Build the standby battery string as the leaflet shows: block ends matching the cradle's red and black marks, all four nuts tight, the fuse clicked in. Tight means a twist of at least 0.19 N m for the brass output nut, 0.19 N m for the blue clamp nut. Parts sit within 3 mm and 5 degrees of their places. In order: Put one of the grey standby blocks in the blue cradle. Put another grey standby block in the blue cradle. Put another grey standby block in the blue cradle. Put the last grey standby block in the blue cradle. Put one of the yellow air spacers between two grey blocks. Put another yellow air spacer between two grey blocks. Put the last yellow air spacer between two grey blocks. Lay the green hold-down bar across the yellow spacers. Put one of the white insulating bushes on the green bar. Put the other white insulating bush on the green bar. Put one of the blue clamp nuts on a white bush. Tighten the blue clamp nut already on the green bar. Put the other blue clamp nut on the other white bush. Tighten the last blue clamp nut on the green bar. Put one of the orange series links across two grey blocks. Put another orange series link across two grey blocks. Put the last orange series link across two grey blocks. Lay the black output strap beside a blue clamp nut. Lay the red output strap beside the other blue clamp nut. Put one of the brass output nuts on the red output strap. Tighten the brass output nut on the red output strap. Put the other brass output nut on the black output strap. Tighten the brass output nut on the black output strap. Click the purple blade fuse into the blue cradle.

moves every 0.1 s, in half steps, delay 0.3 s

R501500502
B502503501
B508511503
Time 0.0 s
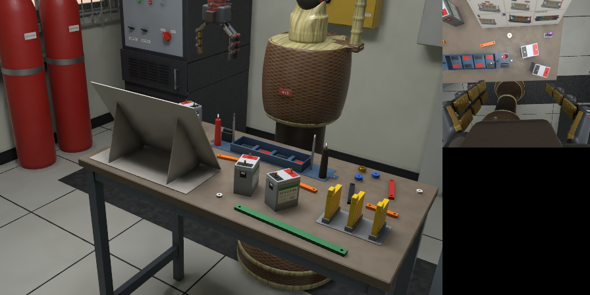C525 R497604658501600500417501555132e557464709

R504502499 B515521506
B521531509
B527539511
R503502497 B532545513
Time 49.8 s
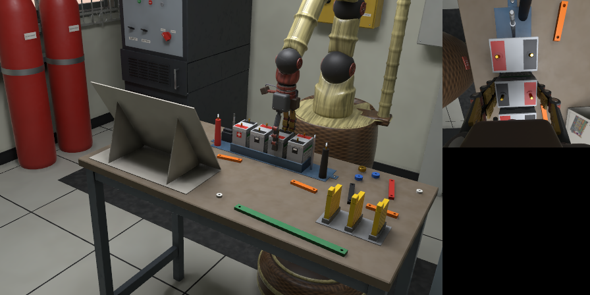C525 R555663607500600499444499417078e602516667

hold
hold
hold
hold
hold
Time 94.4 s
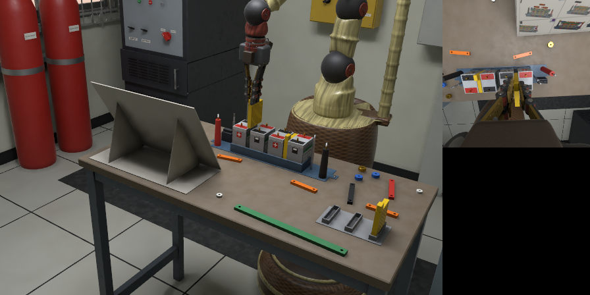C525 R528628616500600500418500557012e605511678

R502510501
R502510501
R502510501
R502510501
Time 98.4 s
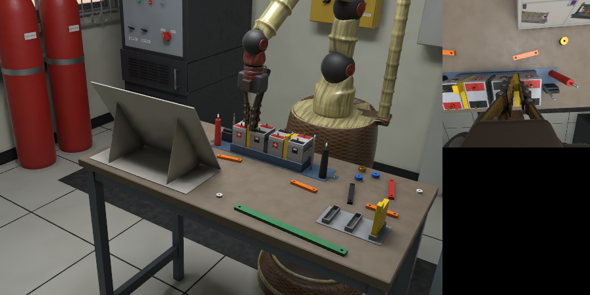C525 R528651616500600500418500557012e596515670

hold
R504500501500498500513
hold
R502500501500500500500
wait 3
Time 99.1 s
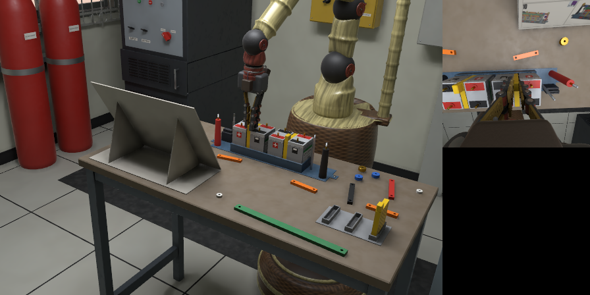C525 R528651616500600500417500556015e596515670

hold
hold
R502484501
R506468498500498500508
R515444486501492502500
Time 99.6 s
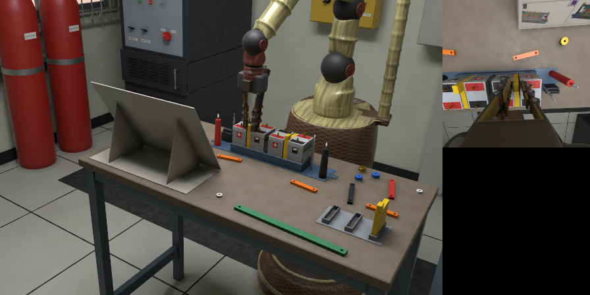C525 R528651616500600500417500556025e596515670

R527430468501484502500
R545442436500468500500
R560468409500448500500
R569488394502432499500
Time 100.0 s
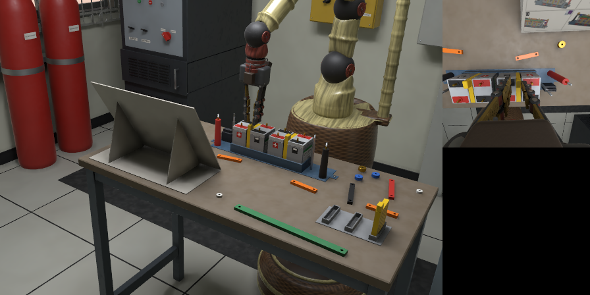C525 R531640612499600500414499551025e602513673

R570496392499420498500
R573498393499410498500
R573498395499402498500
R572498398499400498500
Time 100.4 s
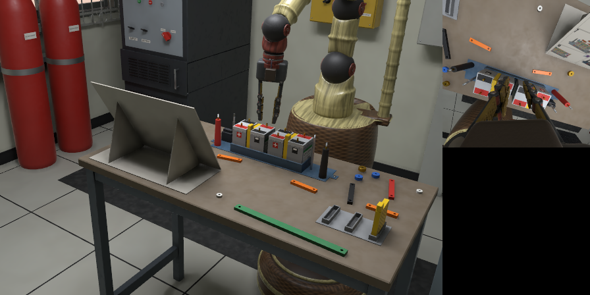C525 R544635590499600501400499506033e603513667

R568500401499398498500
R565500404499398498500
R565500404499398498500
R565500404499400498500
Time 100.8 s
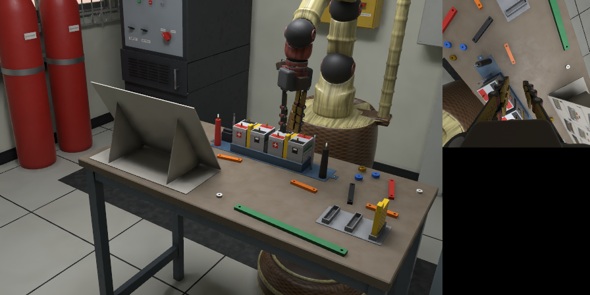C525 R558635568499600501423500437033e603515656

R567500403499400498500
R568500401499398498500
R571500396498400499500
R573500393498406499500
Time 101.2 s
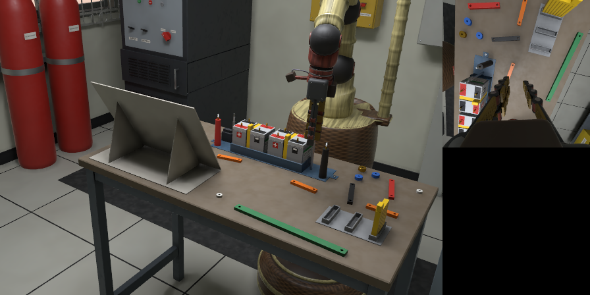C525 R572634547499600501487501401033e604520642

R573498393499412498500
R573500393500420500500
R573502393498432499500
R571512396498454499500
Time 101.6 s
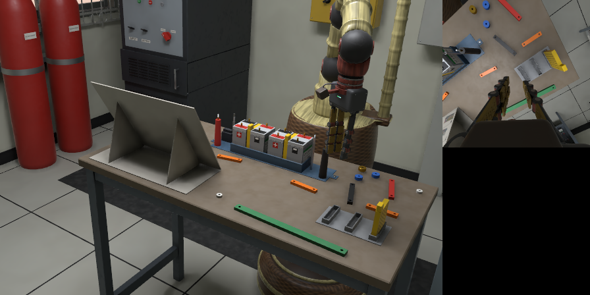C525 R586634524500600501555501417033e607528625

R565524404498472499500
R548546431498486501500
R527560462
R513552486
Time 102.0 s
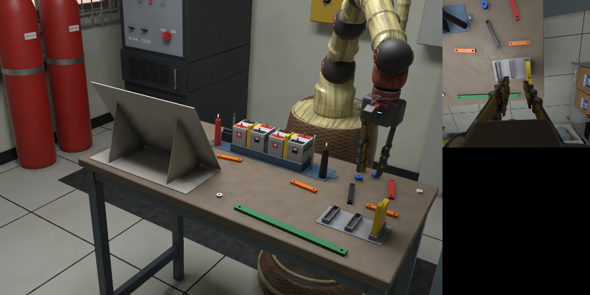C525 R601636501500600501582501443033e612541607

R504532499
R499516504
hold
R501500504
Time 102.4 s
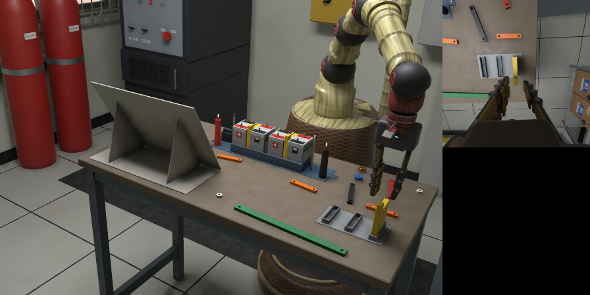C525 R605646495499600501583501444033e614548601

hold
hold
hold
R496514501499502498500
R492530502499502498467
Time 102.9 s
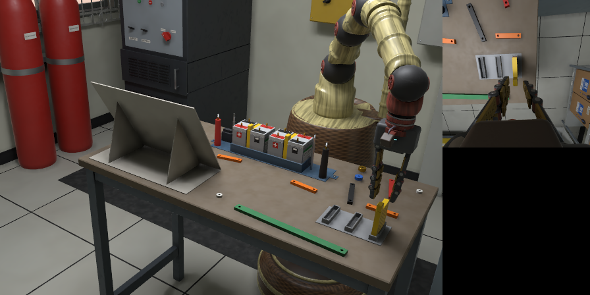C525 R605647495499600500583501444033e614548602

R494536502
R499528502
R501516504
hold
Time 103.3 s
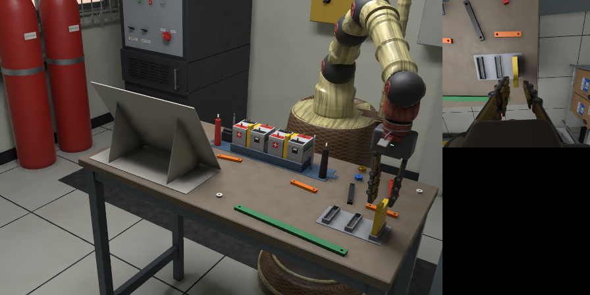C525 R603652495500600500582500443033e613550600

hold
hold
hold
R501500504
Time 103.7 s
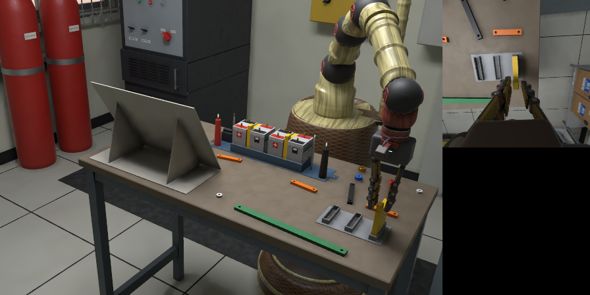C525 R604654495500600500582500443016e613551600

hold
hold
hold
R501490504
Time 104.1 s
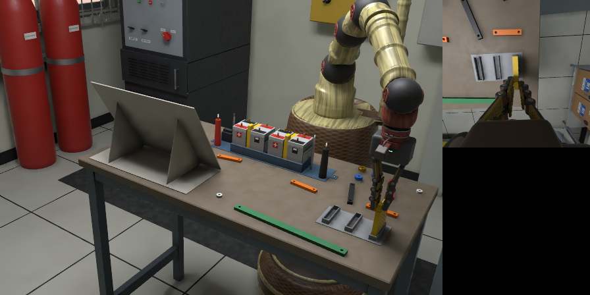C525 R604654495500600500582500443012e613551600

R501482504
R501470504
R500464506
R495446518500506500500
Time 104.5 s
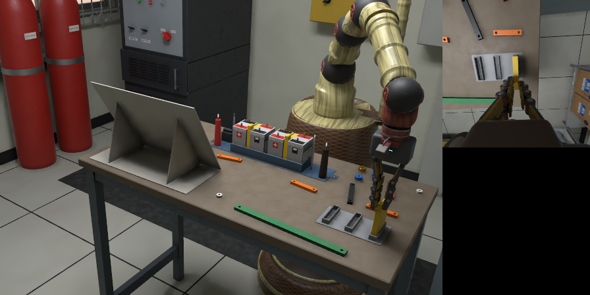C525 R604652495500600500583500443012e613550600

R486432539500514500500
R473432567500530500500
R461444593500548500500
R455458608500564500500
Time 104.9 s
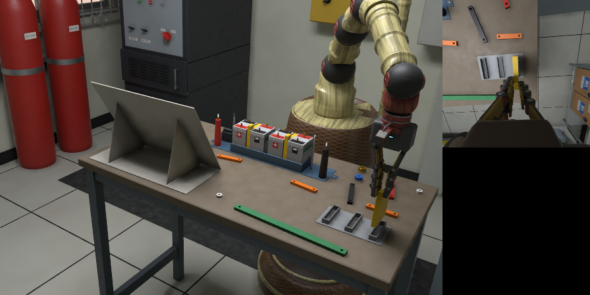C525 R602641499500600500580500440012e613543606

R452470613502578499500
R452478613502588499500
R453478608502594501500
R456478605502596501500
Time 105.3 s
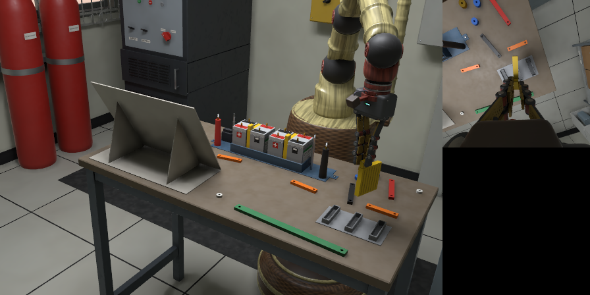C525 R593632520500600498544498410012e610528625

R459480602502596499500
R461482600502596499500
R460480596502598499500
R460482596502598499500
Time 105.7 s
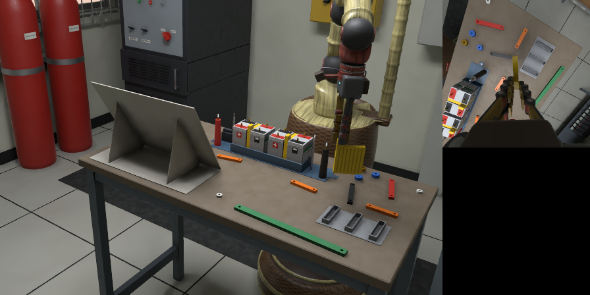C525 R583627543500600499475499403012e609518644

R458480598502598499500
R459480600502598499500
R457478603502596499500
R455478608502594499500
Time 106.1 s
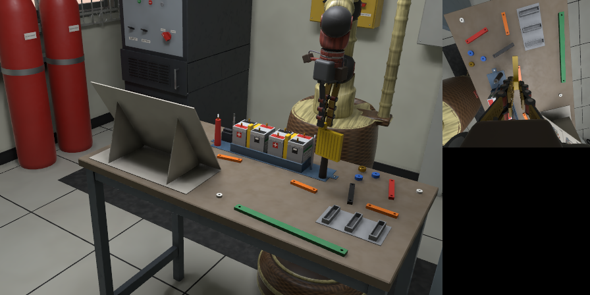C525 R574623563500600499417499445012e609513661

R453478610502592501500
R454478612502586501500
R454478612502574501500
R454486612502558501500
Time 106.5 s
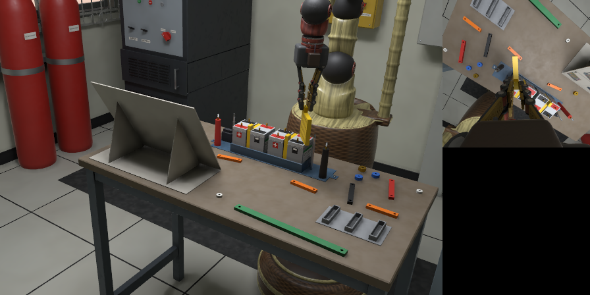C525 R565618586500600499401500512012e613510678

R457498607502540501500
R465522584502522501500
R474540559
R486544531
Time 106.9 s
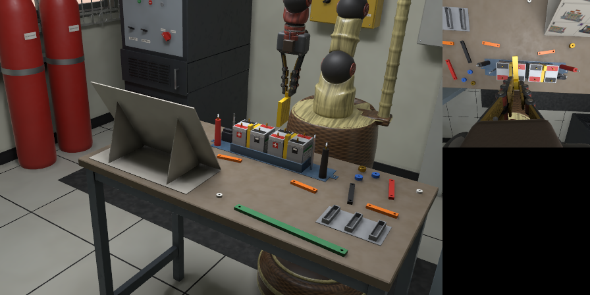C525 R555615610500600499415501553012e621509690

R495536514
R501526504
R505518503
R505512503
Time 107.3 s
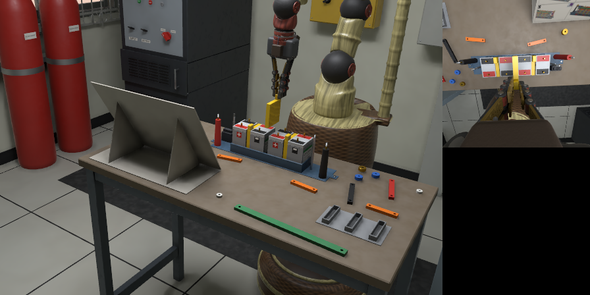C525 R551624618500600500417500556012e621510690

R502508501
hold
hold
hold
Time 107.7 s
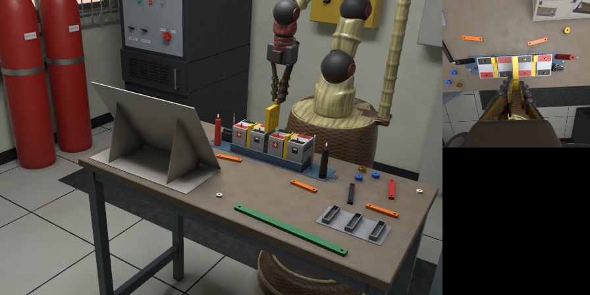C525 R551627618500600500417500556012e620510689

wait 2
R505500503
R507500504499500498500
R507502504
R507502504
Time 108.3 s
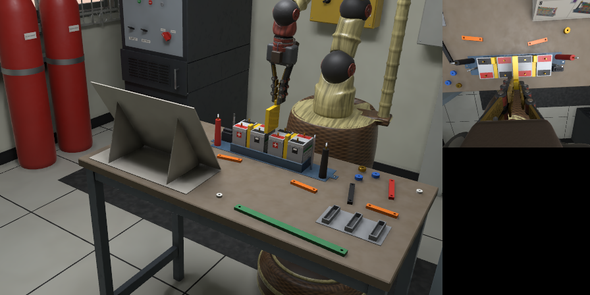C525 R551627618500600500417500556012e620510689

R507504502
R504506501
R504510501
R502510501
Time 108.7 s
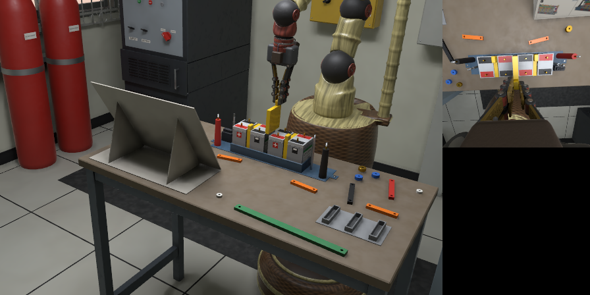C525 R552628618501600500417500556012e620510689

R502510501
R503510503
R505510503
R504510501498500501500
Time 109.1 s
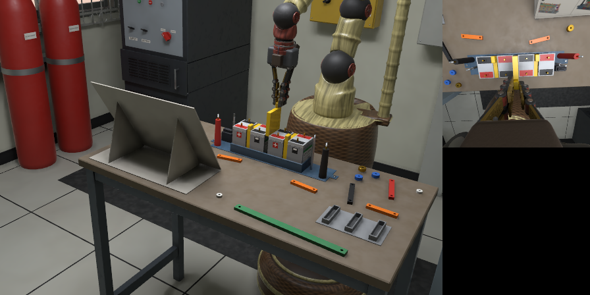C525 R552630618501600500417501556012e619510688

R502510501
R502510501
R502510501
R502510501
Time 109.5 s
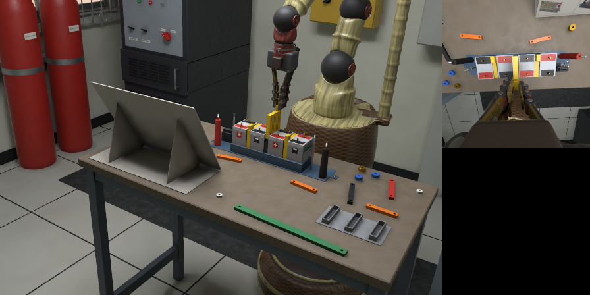C525 R552633618500600499417501556012e618510688

R502510501
R504510501
R505510503
R503510503
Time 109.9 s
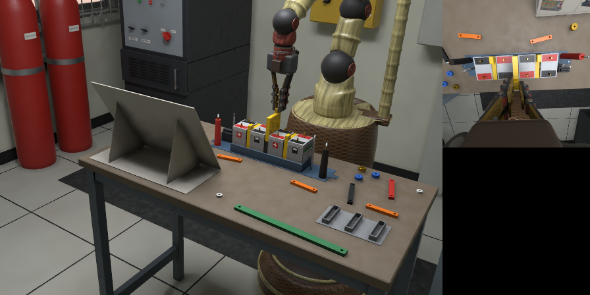C525 R552635618501600499417501556012e617511687

R502510501
R502510501
R502510501
R502510501
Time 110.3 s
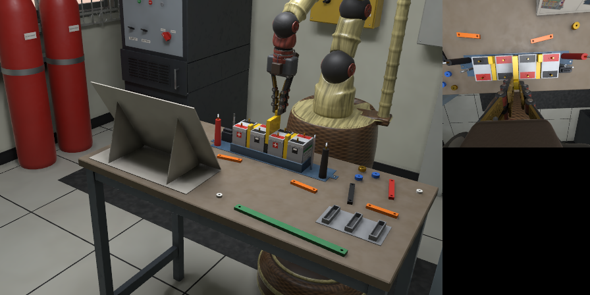C525 R552637618501600499417501556012e617511686

R504510501
R504510501
R502508501
R502508501
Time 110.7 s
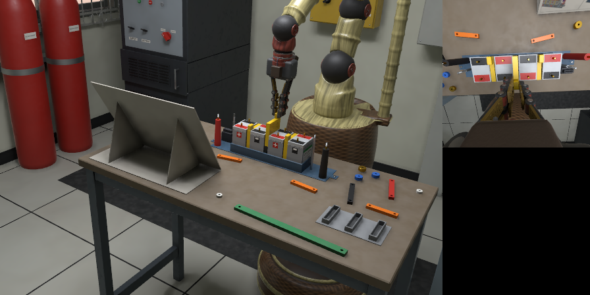C525 R552640618501600499417501556012e615511685

R502510501
R502510501
R502510501
R503510503
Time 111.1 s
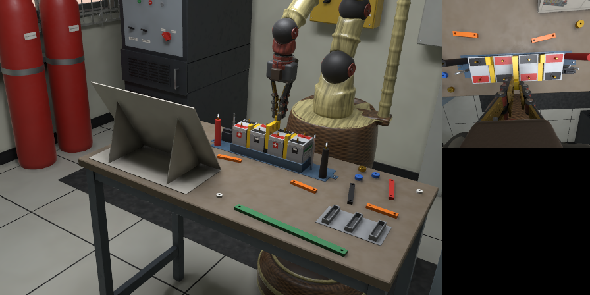C525 R552642618500600499417501556012e615512684

R503510503
R504510501
R504510501
R502510501
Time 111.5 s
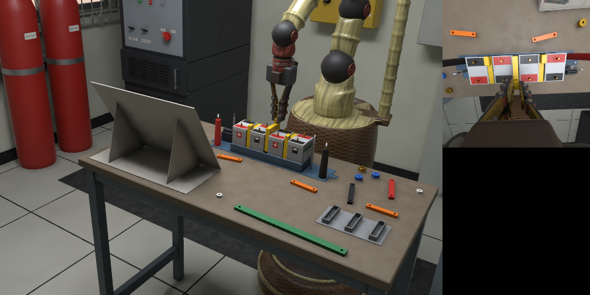C525 R552645618500600499417501556012e614512683

R502510501
R502510501
R502510501
R502510501
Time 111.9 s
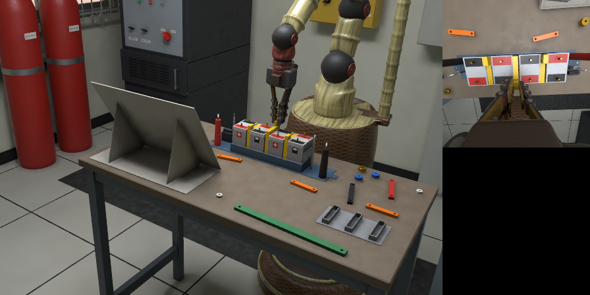C525 R552647618500600499417501556012e612512681

R504510501
R504510501
R502506501
R502502501
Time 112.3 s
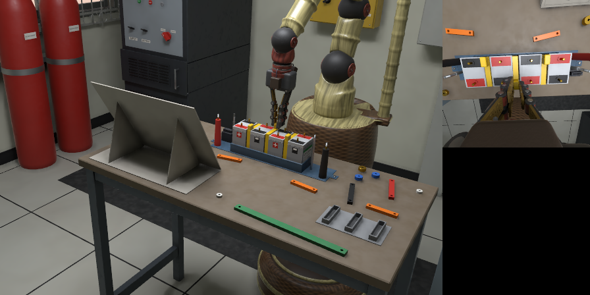C525 R552649618500600499417501556012e611513680

R504500501
hold
hold
hold
